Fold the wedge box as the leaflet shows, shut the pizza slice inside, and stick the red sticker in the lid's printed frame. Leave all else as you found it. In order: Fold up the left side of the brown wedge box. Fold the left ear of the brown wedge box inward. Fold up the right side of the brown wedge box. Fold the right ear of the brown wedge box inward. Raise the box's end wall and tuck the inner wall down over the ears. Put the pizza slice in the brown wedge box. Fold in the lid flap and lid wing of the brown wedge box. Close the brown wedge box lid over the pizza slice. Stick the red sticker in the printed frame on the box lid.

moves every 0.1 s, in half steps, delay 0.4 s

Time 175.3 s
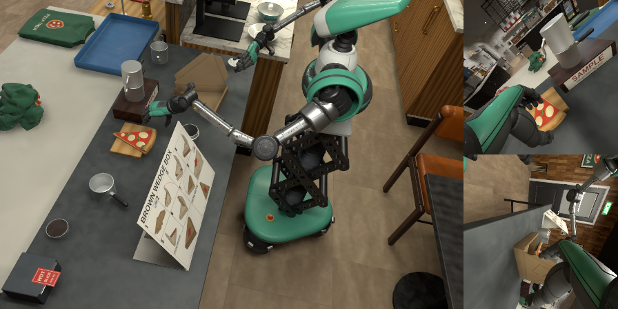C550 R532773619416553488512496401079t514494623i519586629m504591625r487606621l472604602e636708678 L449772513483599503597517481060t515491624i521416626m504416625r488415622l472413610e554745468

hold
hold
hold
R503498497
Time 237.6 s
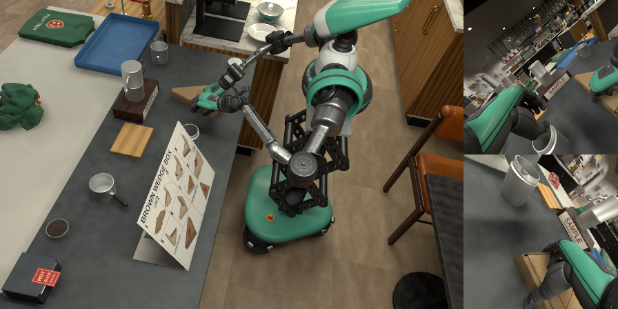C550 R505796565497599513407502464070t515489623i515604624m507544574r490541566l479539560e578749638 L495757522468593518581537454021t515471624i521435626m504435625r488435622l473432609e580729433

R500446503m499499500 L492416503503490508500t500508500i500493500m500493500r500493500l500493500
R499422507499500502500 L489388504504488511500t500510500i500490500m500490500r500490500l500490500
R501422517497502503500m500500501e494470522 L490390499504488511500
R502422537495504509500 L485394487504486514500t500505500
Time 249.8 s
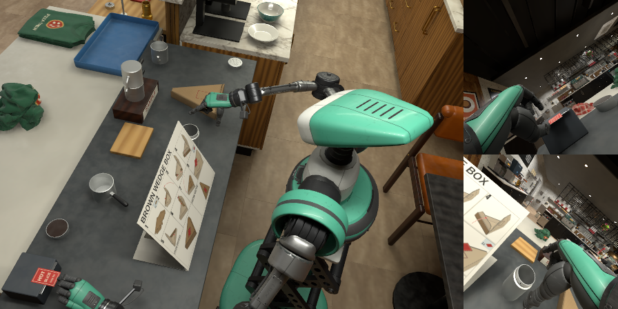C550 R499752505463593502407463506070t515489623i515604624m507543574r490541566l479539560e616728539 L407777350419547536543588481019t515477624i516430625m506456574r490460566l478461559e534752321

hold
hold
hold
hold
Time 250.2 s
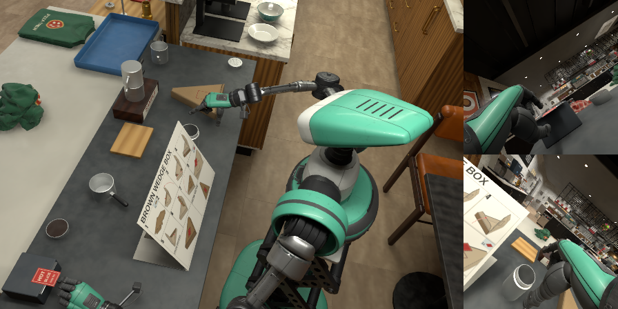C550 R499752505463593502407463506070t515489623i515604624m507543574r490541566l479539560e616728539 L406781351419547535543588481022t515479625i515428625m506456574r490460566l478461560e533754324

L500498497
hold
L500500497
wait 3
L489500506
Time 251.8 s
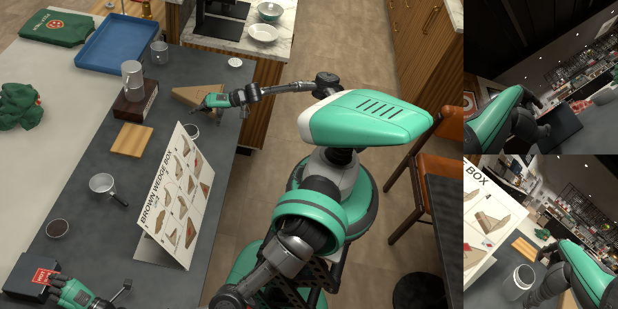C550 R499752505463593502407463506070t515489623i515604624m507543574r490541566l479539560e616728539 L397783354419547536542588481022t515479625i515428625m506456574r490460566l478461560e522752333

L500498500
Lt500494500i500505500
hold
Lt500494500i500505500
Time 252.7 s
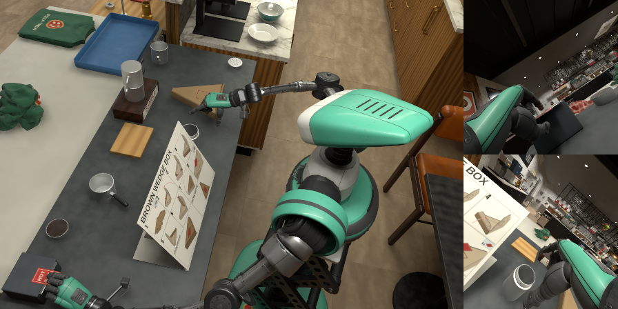C550 R499752505463593502407463506070t515489623i515604624m507543574r490541566l479539560e616728539 L396783355419547536543588481013t515473625i515433626m506456574r490460566l478461560e521751335

Lt500495500i501506500
Lt500495500i501506500
Lt500495500i500501500
Lt500498499i500504499
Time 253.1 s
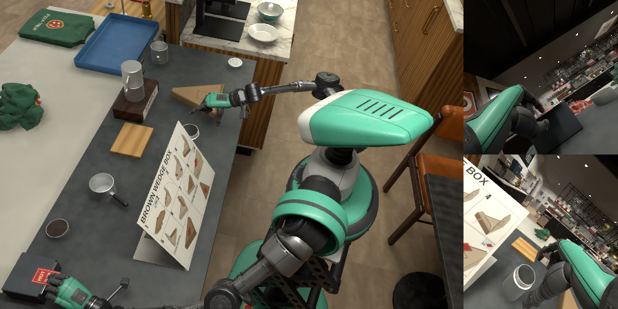C550 R499752505463593502407463506070t515489623i515604624m507543574r490541566l479539560e616728539 L396783355419547536543588481005t515468625i515440626m506456574r490460566l478461560e521751335

Lt500494498i501508497m500500499r500500499l501500499
Lt500493497i501511496m500500497r500500497l501500497
Lt500492497i502511496
Lt500494498m500500497r500500497
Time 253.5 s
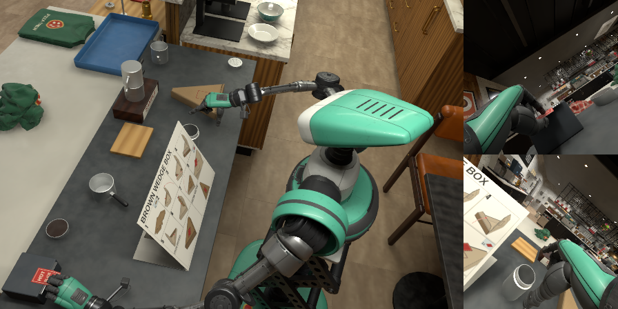C550 R499752505463593502407463506070t515489623i515604624m507543574r490541566l479539560e616728539 L396783355419547536543588481000t515464625i516442627m506456574r490460566l478461560e521751334

Lt500496499m500500497r500500497l500500498
Lt500496499i502511496m500500497l500500498
Lt500495499i502512496m500500497r500499497l500500498
Lt500494498m500500497l501499498
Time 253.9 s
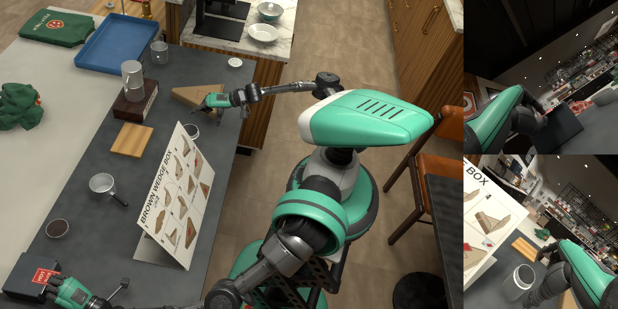C550 R499752505463593502407463506070t515489623i515604624m507543574r490541566l479539560e616728539 L396782355419546536542589481000t515460623i516445626m506456571r490460563l479461557e521751334

L502498501t500493498i502513495m500500497r500499497l501499498
L503490500m500500497l500499498
L506480500t501494498m500500497r500499498l500499498
L510468498m500499498r500499498
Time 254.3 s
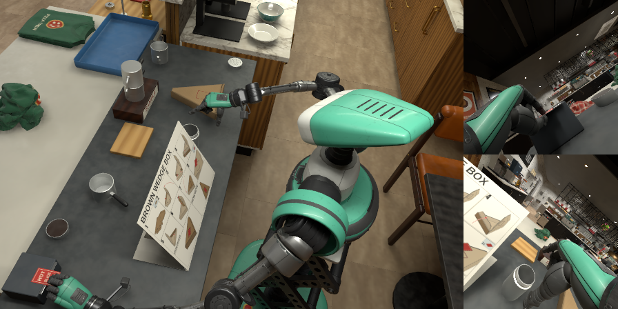C550 R499752505463593502407463506070t515489623i515604624m507543574r490541566l479539560e616728539 L396782355419546536542589481000t515460623i516445626m507456568r490460560l479461555e521751334

L517456496t502493498i502510497m500499498l500499499
L520442496i501508497r499499499l500499499
L519422493t501492497
L519404490t501491497i501508497r499499499
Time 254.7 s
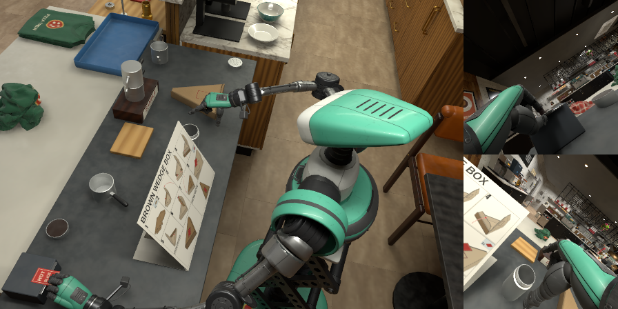C550 R498753505463593502407463506070t515489623i515604624m507543574r490541566l479539560e616728539 L396780355419547536543588481000t515460623i517449624m507456564r490459558l479459552e524751331

L521390489t502491497
L523384489
L525380487
L525382487
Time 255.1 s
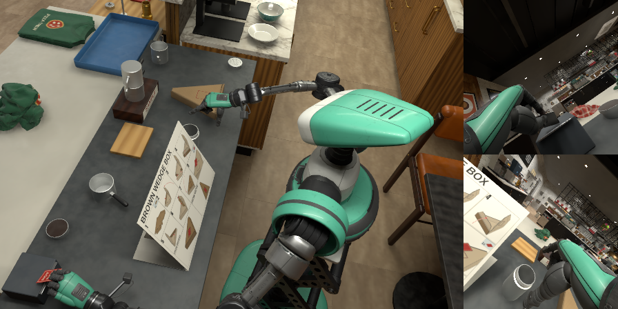C550 R499752505463593502407463506070t515489623i515604624m507543574r490541566l479539560e616728539 L400767353419547536543588481000t515460623i517449625m507455563r490458556l478458551e530748320

L523382489
L523382489
L522382487
L521390489
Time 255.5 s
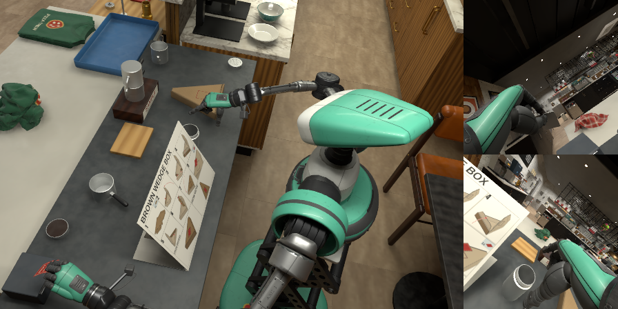C550 R499752505463593502407463506070t515489623i515604624m507543574r490541566l479539560e616728539 L405744351419547536543588481000t515460623i517449625m507455563r489457556l478458551e536738310

L514428496
L507470501
hold
hold
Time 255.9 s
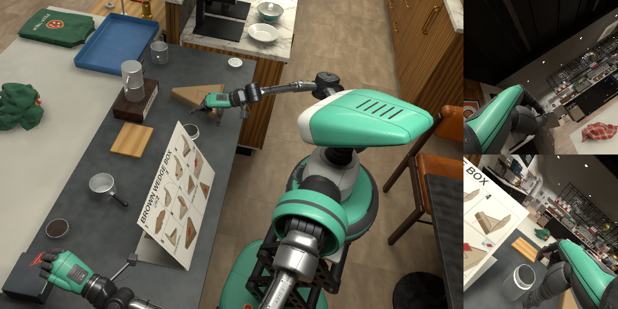C550 R499752505463593502407463506070t515489623i515604624m507543574r490541566l479539560e616728539 L410721348419547535543588481000t515460623i517449625m507455563r489457556l478458551e539723303

hold
hold
hold
B500497501
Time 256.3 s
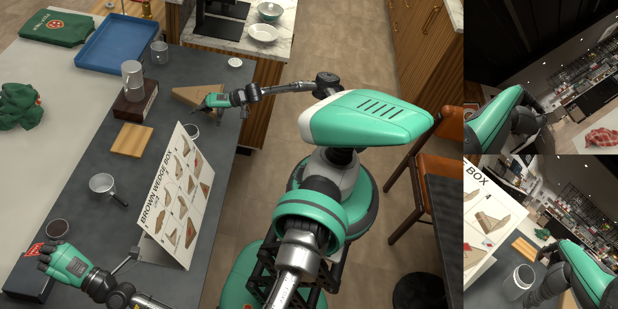C550 R499752505463593502407463506070t515489623i515604624m507543574r490541566l479539560e616728539 L411714347419547536543588481000t515460623i517449625m507455563r489457556l478458551e540721302

B500492503
B500485505
B501479506
B501472508
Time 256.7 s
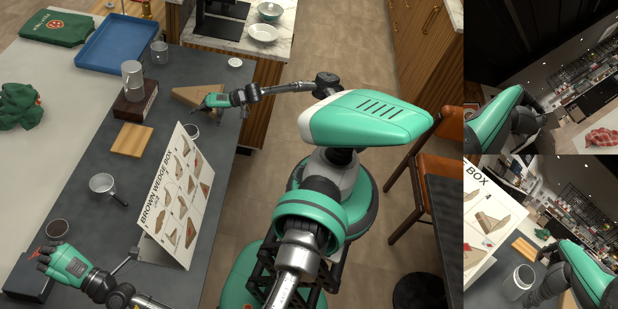C550 R499752505463593502407463506070t515489623i515604624m507543574r490541566l479539560e616728539 L411715347419547536543588481000t515460623i517449625m507455563r489457556l478458551e540721302

B501466510
B501461512
Lt503491497 B502456513
B502451515
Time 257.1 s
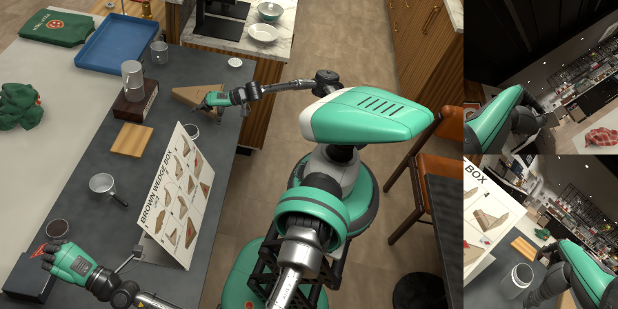C550 R500752509463593502407463505070t515489623i515604624m507543574r490541566l479539560e617728547 L414715350419547535543588482000t515460623i517449625m507455563r489457556l478458551e545721308

B503446516
B503442518
B503438519
B502435520
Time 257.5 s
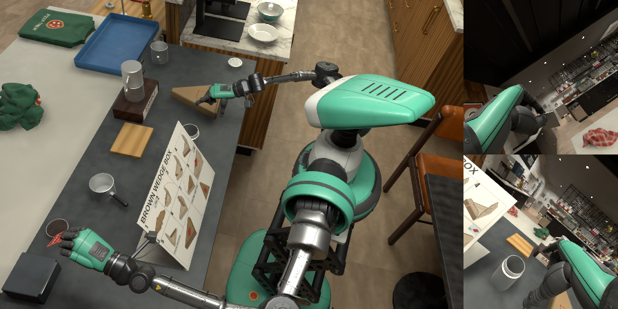C550 R503752521463593501407463502070t515489623i515604624m507543574r490541566l479539560e618728563 L423715359417547532544588483000t515460623i517449625m507455563r489457556l478458551e555721322

B503433520
B503431521
B504430521
B503429521
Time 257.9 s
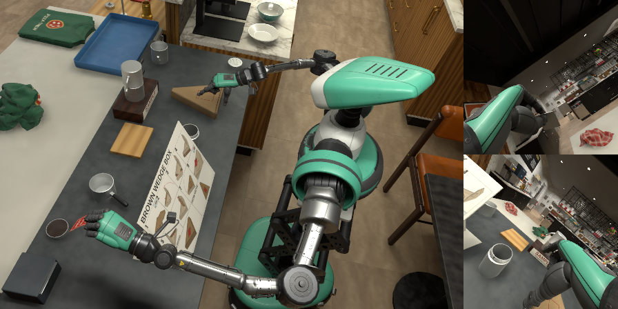C550 R506752538463593499407463497070t515489623i515604624m507543574r490541566l479539560e619728587 L434715373416547527545588486000t515460623i517449625m507455563r489457556l478458551e568721343

B503429521
B503429522
B504431521
L498500499 B503433520
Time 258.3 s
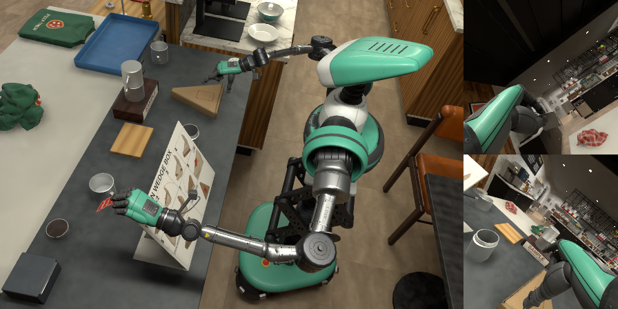C550 R509752559463593497408463492070t515489623i515604624m507543574r490541566l479539560e619728614 L447715389415547523545588488000t515460623i517449625m507455563r489457556l478458551e583721367

B503435519
B503438519
B503441518
B502445517
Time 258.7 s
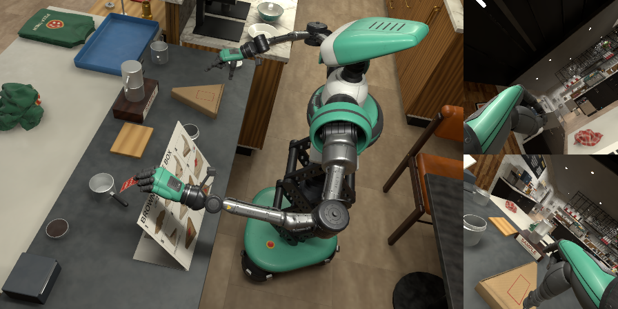C550 R511752580463593494408463486070t515489623i515604624m507543574r490541566l479539560e618728640 L459714407413547517546588491000t515460623i517449625m507455563r489457556l478458551e595721393

B502450515
Lt504491497 B502455514
B501460512
L498502496500502500500 B501465511
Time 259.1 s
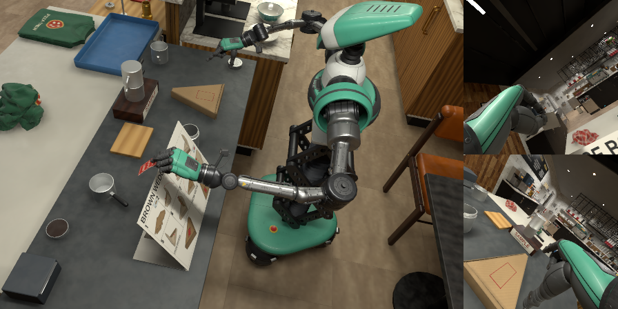C550 R511752598464593492409463482070t515489623i515604624m507543574r490541566l479539560e615728664 L468714422413547513546588493000t515460623i517449625m507455563r489457556l478458551e605721415

B501472508
B501478507
B500484505
B500490503
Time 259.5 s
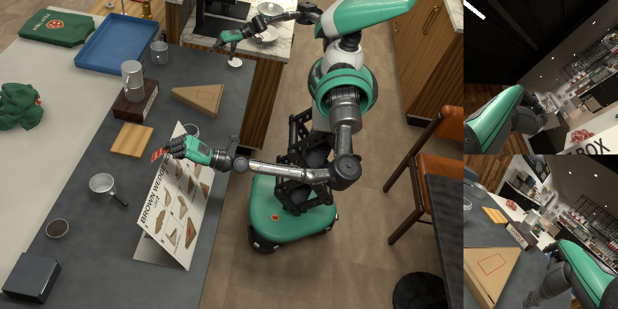C550 R511753611464593491410463478070t515489623i515604624m507543574r490541566l479539560e612728679 L474714434412547510547588495000t516460623i517449625m507455563r489457556l478458551e611721430

hold
hold
hold
R495504493501494498500t500503501i500492501 L507500541501502498500
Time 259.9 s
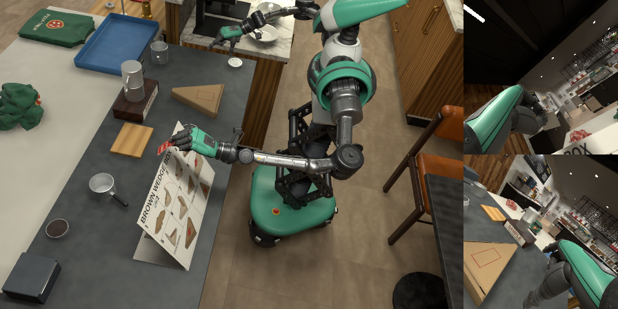C550 R510753617464593490410463477070t515489623i515604624m507543574r490541566l479539560e611728686 L477714440412547509547588495000t516460623i517449625m507455563r489457556l478458551e614720437

R491510492501486498500t500509501i500487501 L514500587501504498500
R487512491501482498500t500511501i500485501 L519498615503504497500
R487512491501482498500t499512500i500488500 L519500615501504496500
R488512487501484498500t499510500i500488500 L519500612501506496500
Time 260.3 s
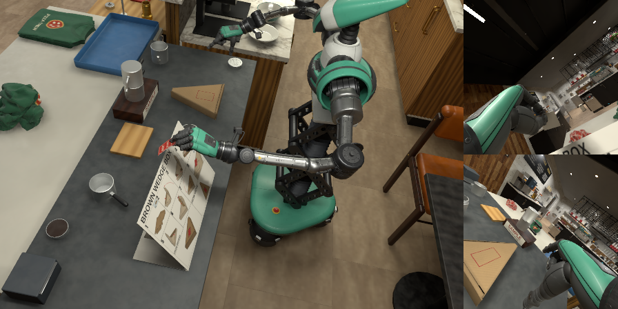C550 R510752617464593490410463476070t515489623i515604624m507543574r490541566l479539560e611728686 L477715440412547509547588495000t516460623i517449625m507455563r489457556l478458551e614721437

R488512487501484498500t500511500i500488500 L518502609503506497500
R488512487501482498500t500512500i500488500 L518500609503506497500
R486512488501482498500t500511500i500488500 L520500611503506497500
R486512488500482497500t500510500i500488500 L520500611503506497500
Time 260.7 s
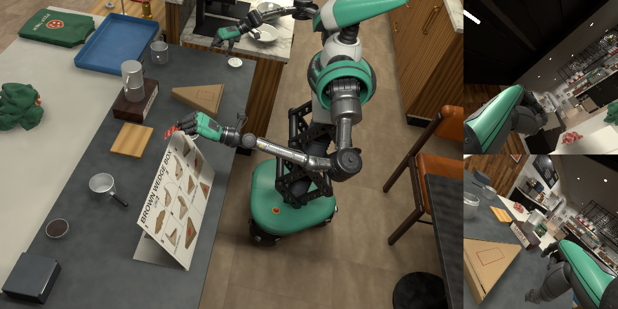C550 R508755615467593487413464465048t515502625i515587625m507543574r490541566l479539560e608729685 L481715462413549512548587495000t516460623i517449625m507455563r489457556l478458551e614731440

R486510488501484498500t500509500i500488500 L519500612503506497500e467532522
R488510487501484498500t500510500 L517500611503506497500e460528524
R488512487501484498500t500510500i500494500 L518500609
R486512488501482498500t500511500i500496500 L518502609503506497500
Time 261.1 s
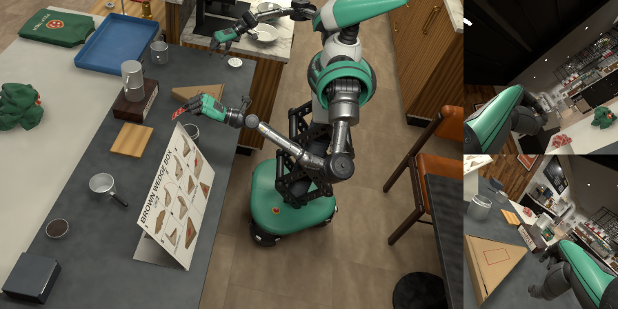C550 R506758612470594485418466455028t515515625i515572626m507543574r490541566l479539560e605730683 L484715484415550516550586495000t516460623i517449625m507455563r489457556l478458551e610740444

R486512488501482498500t501503499i501495499 L519500612501506496500
R488512489501482498500t501512496i502485495m500500498r500500499l500500498 L517502611501506496500
R488512487501484498500t500503500i500500499m499500500r500499501l501500500 L518508609503506497500
R488512487501484498500t500508498i501495498m500500499r500499500l500500499 L519524605503506497500
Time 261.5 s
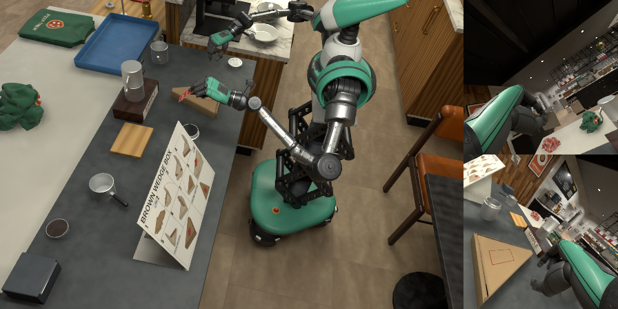C550 R503760609473595482423468445011t515526625i515561626m507543574r490541566l479539560e601731681 L488715507416551519551586495000t516460623i517449625m507455563r489457556l478458551e601747450

R488512487501482498500t501514495i502489495m500500497r500500498l500501498 L519540602503506497500e476546564
R488512487501482498500t500498501i499505502m500500501r499500500l500500501 L517558590503506497500
R486510488501484498500t500501500i500503501m500500501l500500501 L515574580503506497500
R488512487501484498500t500498502i499505502m500500499r500501498l500500499 L516586570
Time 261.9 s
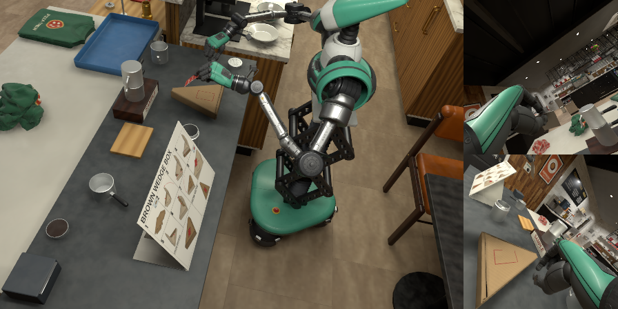C550 R501762606476595480430469436000t515535623i517553623m506543574r490540566l479539559e597733678 L491716529418553523553584494000t516460623i517449625m507455563r489457556l478458551e591755462

R488510487501484498500t500497501i499505501m500500501r500500501l500500501 L517590566503504497500
R488512487501482498500 L515592564503506497500e537542546
R488510487501482498500i499504501r500500502 L515592564503506497500e535536544
R486512488501482498500 L514592563501504496500
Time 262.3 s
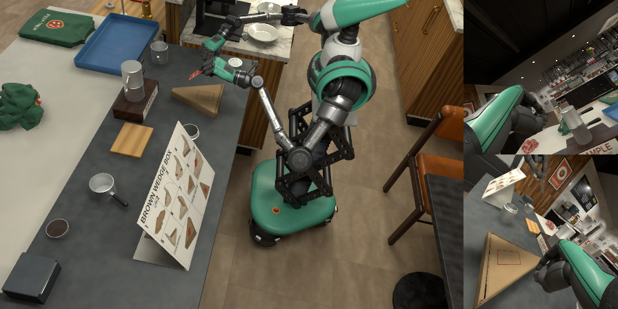C550 R498765604480596479437471428000t515537623i517555624m506543574r490540566l479539559e593734675 L494728547421554527555583493000t516460623i517449625m507455563r489457556l478458551e593765474

R486512488501484498500 L515592564501504496500
R488512487501484498500 L515592564503504497500
R488512487501484498500 L515592564501506498500
R488512487503482497500 L517592563501506498500e541522560
